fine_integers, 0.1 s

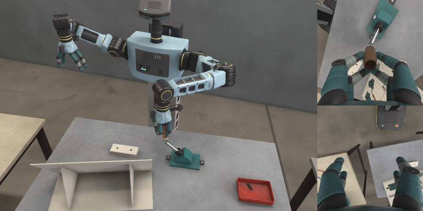R 363 -333 326, 0 0 -100, 0 100 0, 112, tips 19 -66 131, 19 66 131, -19 66 131, -19 -66 131. L 508 199 188, 0 -1 -100, 77 64 0, 20, tips 18 18 130, 19 -18 131, -19 -6 127, -19 6 127. Base. Camera 1244 455 972, -73 -27 -63, -35 94 1
36343,-33274,32644,2,-31393,12,11170,1856,-6589,13114,1857,6581,13117,-1857,6579,13118,-1857,-6574,13120,50790,19944,18780,13265,28408,-78,2027,1834,1818,13039,1857,-1828,13109,-1857,-555,12663,-1857,561,12660,0,0,0

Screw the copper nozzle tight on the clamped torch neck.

36317,-33284,32647,2,-31396,2,11170,1856,-6583,13117,1857,6567,13123,-1857,6567,13123,-1857,-6567,13123,49647,19502,18815,21822,22575,-42,535,1833,370,12540,1757,526,12106,-1857,296,12260,-1857,-291,12257,-1,-7,-1
